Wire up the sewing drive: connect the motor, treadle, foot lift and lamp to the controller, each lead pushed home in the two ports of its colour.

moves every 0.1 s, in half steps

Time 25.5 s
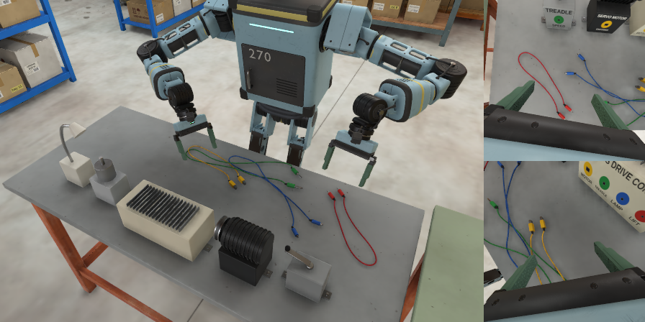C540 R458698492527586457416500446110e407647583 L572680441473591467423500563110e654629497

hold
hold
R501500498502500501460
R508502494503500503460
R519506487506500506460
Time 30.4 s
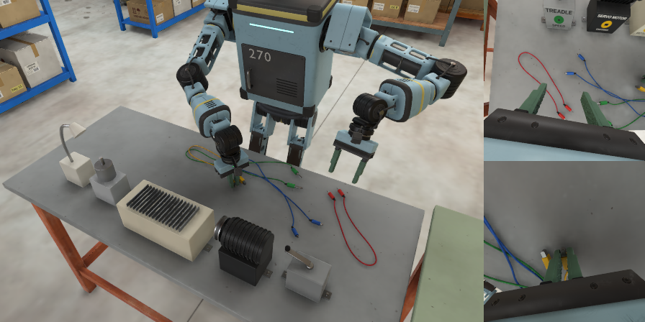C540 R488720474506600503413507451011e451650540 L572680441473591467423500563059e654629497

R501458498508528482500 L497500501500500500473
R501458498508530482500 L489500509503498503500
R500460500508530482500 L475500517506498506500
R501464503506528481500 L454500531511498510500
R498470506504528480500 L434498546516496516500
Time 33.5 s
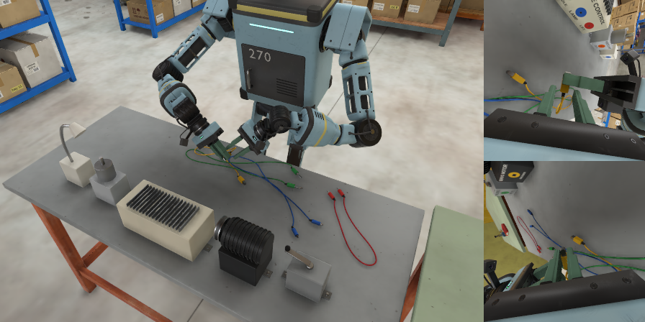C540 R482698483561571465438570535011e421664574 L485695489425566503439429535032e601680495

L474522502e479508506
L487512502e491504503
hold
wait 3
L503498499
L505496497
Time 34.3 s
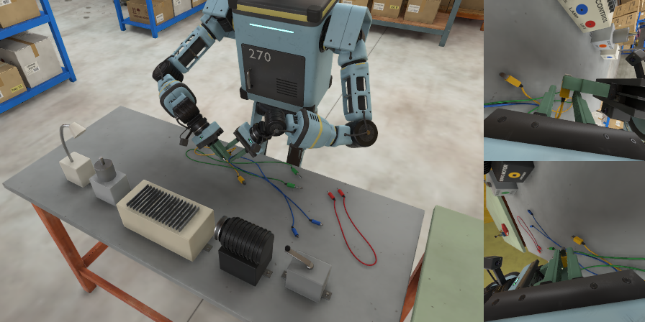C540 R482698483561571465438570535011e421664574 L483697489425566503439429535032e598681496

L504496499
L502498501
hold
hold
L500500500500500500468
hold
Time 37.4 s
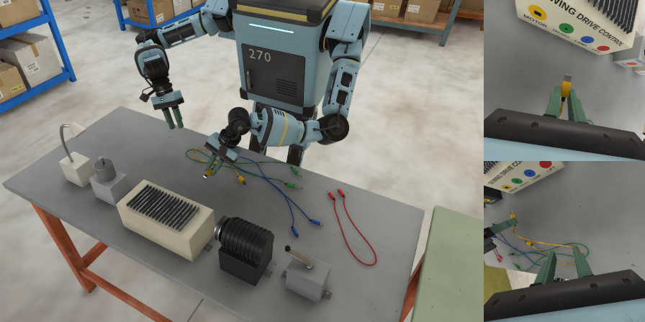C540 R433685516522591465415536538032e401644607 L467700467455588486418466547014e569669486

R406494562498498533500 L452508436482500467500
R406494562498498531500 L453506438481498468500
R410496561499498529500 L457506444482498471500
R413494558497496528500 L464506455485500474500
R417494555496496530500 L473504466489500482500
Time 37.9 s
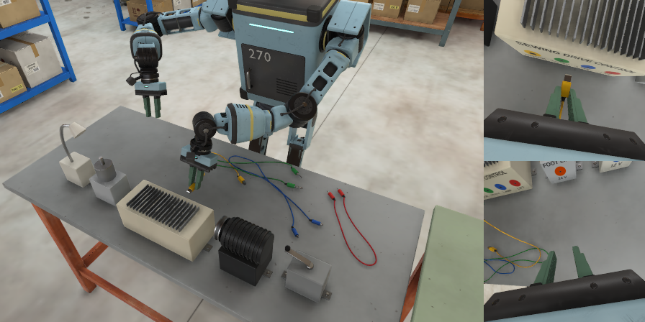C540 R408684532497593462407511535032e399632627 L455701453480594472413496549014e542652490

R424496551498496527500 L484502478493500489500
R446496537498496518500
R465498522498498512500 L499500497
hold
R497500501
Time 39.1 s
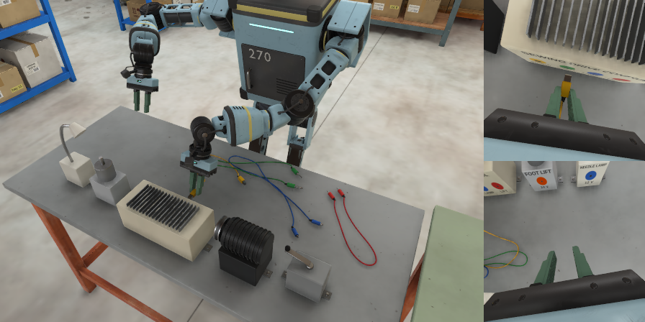C540 R397683539486591461406500533032e401626637 L459704448483594470413500549014e541651490

L561538469e560528471
L557536468e554520476
L537526466
L514514465
L497506470
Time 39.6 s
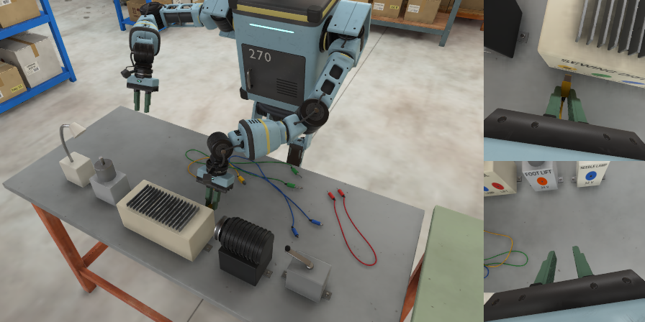C540 R398683539485591461406499533032e401626637 L470712439483594470413500549014e551655486

L492502479
L491500482
L490498484
L493500489
hold
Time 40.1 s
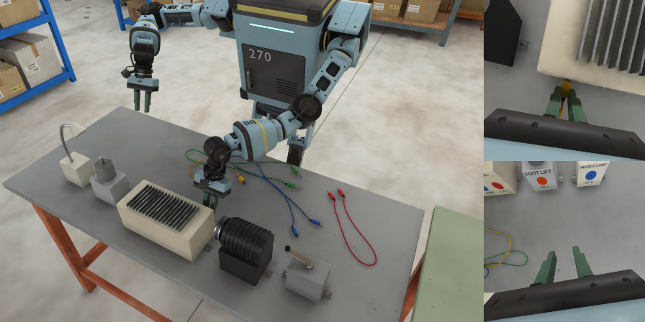C540 R398683539486591461406499533032e401626637 L469712435483594471413500548014e545652487

hold
L494500487
L491500482497500503500
L488502479
L489502477
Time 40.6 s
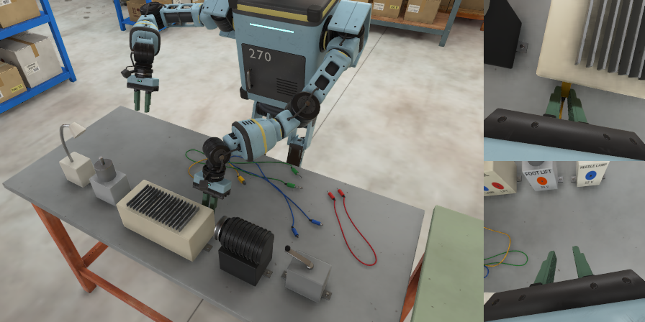C540 R398683540485591460406499533032e401626637 L468712434483594471413499548014e543651488

L487502477
L489502477495500503500
L491500482
L494500487497500503500
L496500492
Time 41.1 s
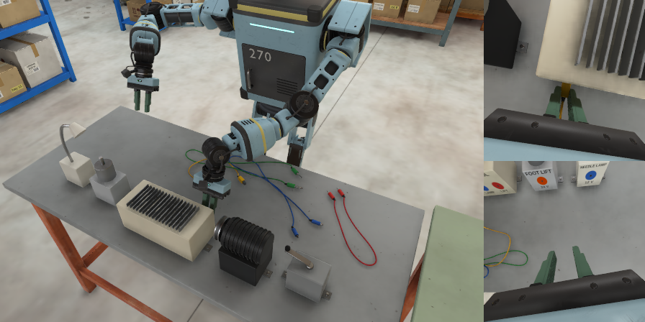C540 R398683539485591460406499533032e401626637 L468712434484594471413500549014e543650488

L499500497
hold
hold
hold
L499500497497500501518
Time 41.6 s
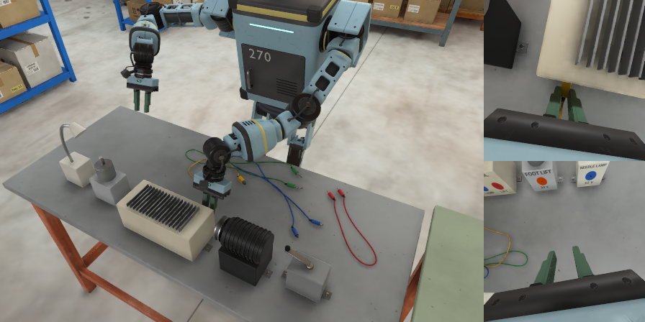C540 R398683539486591461406499533032e401626637 L468712434483594471413499549014e545652487

hold
hold
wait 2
L500500500
hold
hold
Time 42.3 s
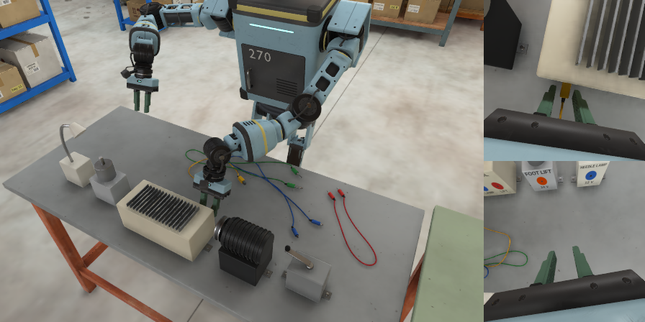C540 R398683539486591461406500533032e401626637 L468712434482594470413499549032e545652487

R513504492500496500500 L501486504
R529508482503492499500 L504470512
R552512471507488498500 L515454524
R571516458509482499500 L527446539
R584520450509478497500e493542426 L553454545e580516468
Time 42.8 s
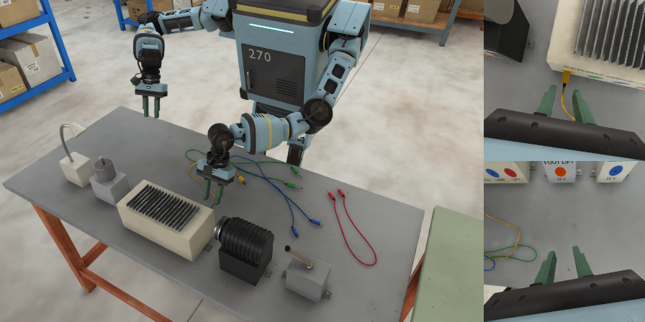C540 R410686532491593464403500522032e400632629 L473702440482593469413499549032e553654483

R588522449511478497500e496542417 L577470540500502500500
R588520449511478499500e502542410 L594482523500504500500
R592522446511478499500 L601482508499506502500
R591522448511478497500 L603482500499506502500
R589522447511478499500 L602482498500506500500
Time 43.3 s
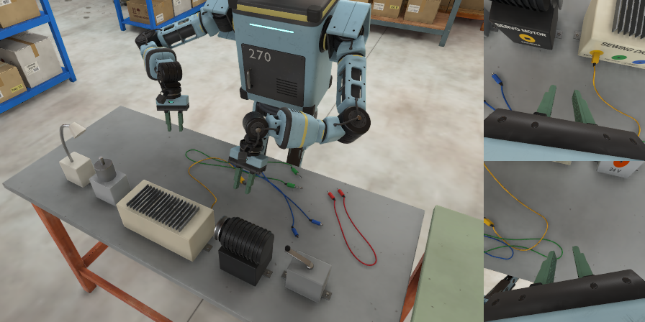C540 R435692517500596473400500502032e401644604 L498696445480593469415499553032e582658477

R588522449511476499500 L602482498498506499500
R588522449511476499500 L602484498498506499500
R588522449510478501500 L602482498499504502500
R588520449510478501500e547514404 L602482496499504502500e604476509
R588520449510478501500 L601482495498506499500e603468513
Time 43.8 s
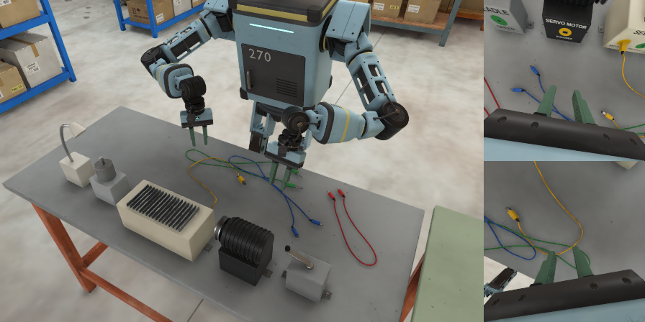C540 R459698503503599484402500480032e411651578 L526691444477592468418500557032e610655478

R587522449509478503500 L600482497498506499500
R587522449511478504500 L599484499499506502500
R587520449509478503500 L600480497499506502500
R588520449509478503500 L602480496498506499500
R586522450509478503500 L600484497498506499500
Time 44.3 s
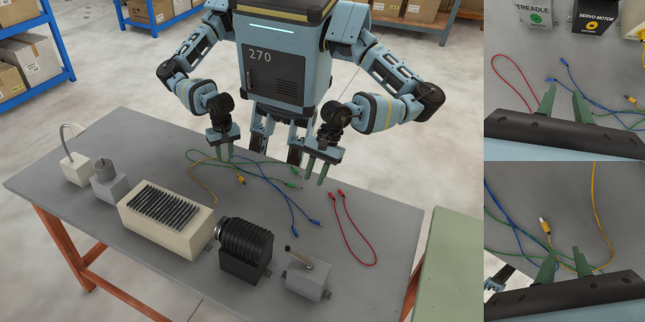C540 R482704489503600495408500460032e431653554 L554686443475591467421500562032e637643486

R583520452509478503500 L595484498497506501500
R573518457507482504500 L585484499
R555514468505486504500 L563488500500504500500
R536510480503490503500 L540492501
R516504490500496500500 L519496500
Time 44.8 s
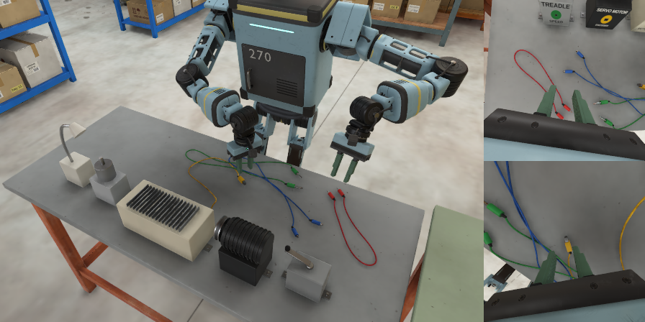C540 R498708480500600501415500448032e451652541 L571683443473591467423500564032e653628496

hold
R498500499 L500500500500500500500
hold
hold
R498510499500498500500
R496522499
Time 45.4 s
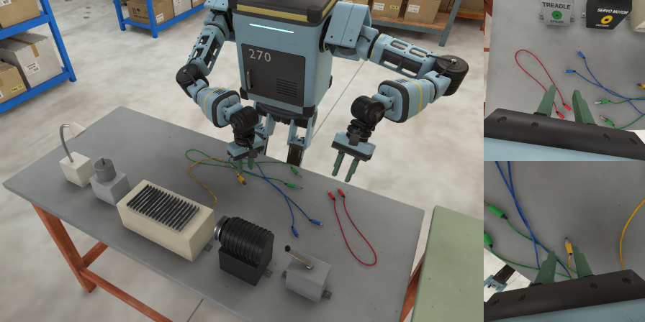C540 R498709480500600500415500448032e451652541 L571683443473591467423500564032e654627497

R492542499500496500500
R492556499500494500500e504514506
R492556499
R496546499497498501500
R498536499
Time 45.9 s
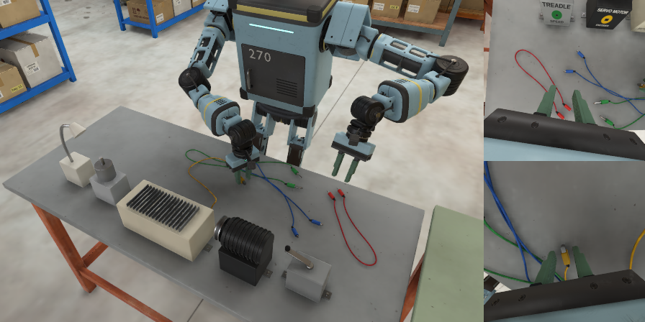C540 R496722480500600500417500445032e453657542 L571683443473591467423500564032e654627497

R500522500
R500510500
hold
hold
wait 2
R500504500500500500468
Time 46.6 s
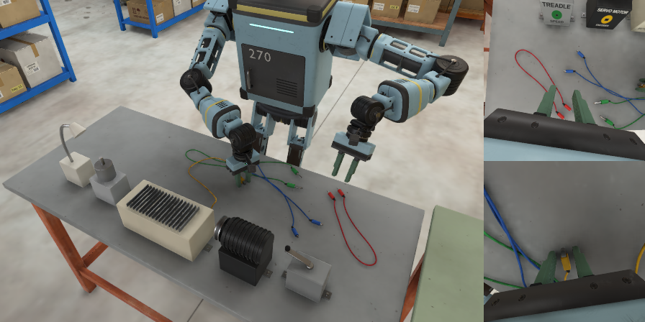C540 R496725480500600500417499445032e454658543 L571683443473591467423500564032e654627497

hold
hold
hold
hold
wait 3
R497496501503504497500
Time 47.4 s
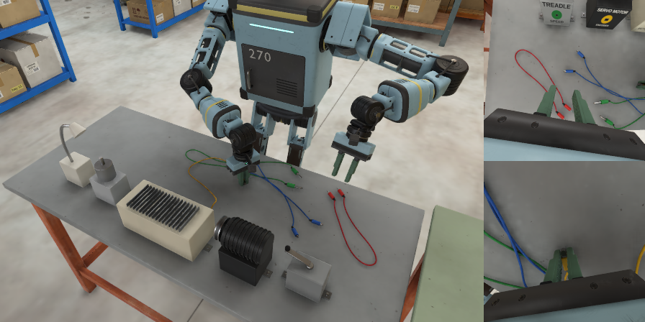C540 R496725480500600500417499445011e454658543 L571683443473591467423500564032e654627497

R497486501504510493500
R500470500506518489500
R503456499509524486500 L497500501
R503450499510528482500 L489500509503498503500
R502448501509530480500 L475500517506498506500
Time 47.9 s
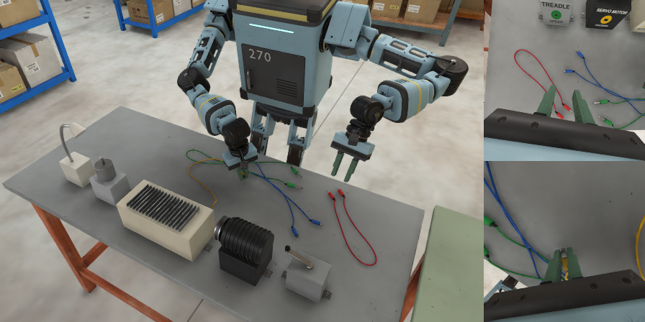C540 R496716480511599505409512461011e451656543 L570683444472591468423499564032e654627497

R497452501507530479500 L454496531511496512500
R495460503507530479500 L435494544516496516500
R490468505505532478500 L421494554519494519500
R485476506503532478500 L415494558518494521500
R481484506503530478500e462512532 L412492562520494521500e466534476
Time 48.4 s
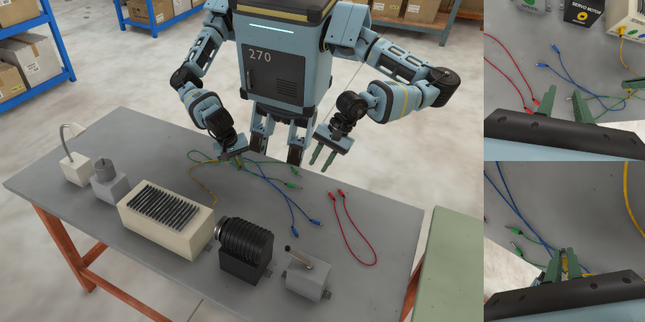C540 R494706481532595503406532489011e443658548 L553682456460589479422479559032e648635492

R479486506501530477500 L412492562520494521500
R479486508501530477500 L414492562520494523500
R479488508499530478500 L414494562520496523500
R479488508497532478500 L413492560520496523500
R479488508497532478500 L413494560520496523500
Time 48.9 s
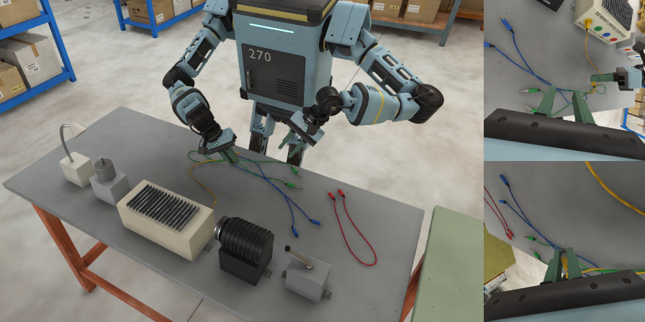C540 R488702483551586490416551515011e433664559 L529680473443582493427453549032e636647486

R479488508494530479500 L415494560517494525500
R479486506494530479500 L415494560515494524500
R479486506494528481500 L414504556514496521500
R481488506491526482500 L413514545513498517500
R486492504494520487500 L420530532509498511500e435550506
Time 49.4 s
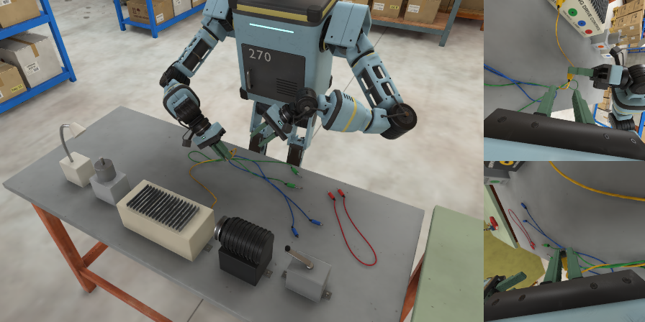C540 R483698484560574470434567532011e427670574 L505680488428569502436432537032e619663486

R491496503496512492500 L433538518504498508500e445540507
R496496501497506495500 L453534508
L472524503
L485510499
hold
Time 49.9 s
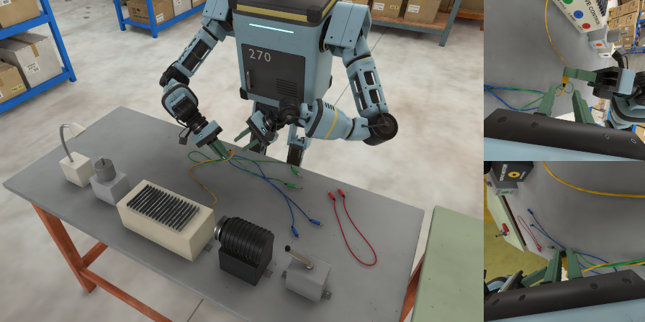C540 R481697485561571465439571535011e426672577 L493687490426567503438430535032e609670487

hold
L502500501
hold
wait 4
L490510499502500501500
L477520501
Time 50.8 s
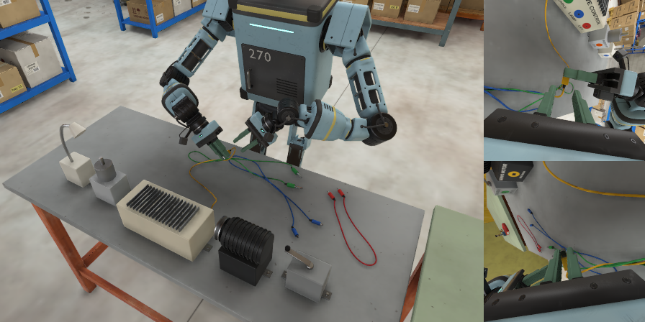C540 R482698485561571465438571535011e426672577 L492689490425567503438429535032e609670488

L461532502
L453538501
L461534502
L475522500
L487510500
